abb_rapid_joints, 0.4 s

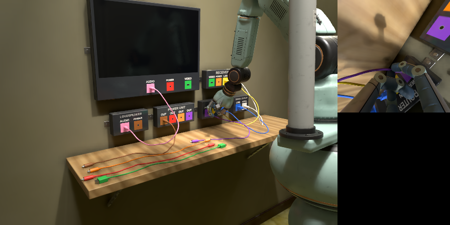R joints 13 36 127 -20 -24 10, 512 -85 885, 59 0 -81, 81 -1 59, 14, tips 0 28 102, 8 -2 141, -8 -2 141. Torso joints 312. Base. Camera -368 763 1171, 81 -54 -22, -56 -83 -1
MoveAbsJ [12.6,36.1,126.6,-20.3,-24.2,9.6], vmax, fine, tool0;
g_MoveTo 13.9;
Set_thumb [0.0,28.4,101.8];
Set_index [7.8,-1.8,141.4];
Set_middle [-8.1,-2.3,141.1];
Set_torso [311.8];
Set_base [0.0,0.0,0.0];

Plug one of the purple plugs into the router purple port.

MoveAbsJ [12.5,35.2,126.3,-21.1,-23.1,10.5], vmax, fine, tool0;
g_MoveTo 15.4;
Set_thumb [0.0,28.6,102.0];
Set_index [-9.0,-2.9,132.1];
Set_middle [9.4,-3.0,131.3];
Set_base [0.2,0.0,0.0];
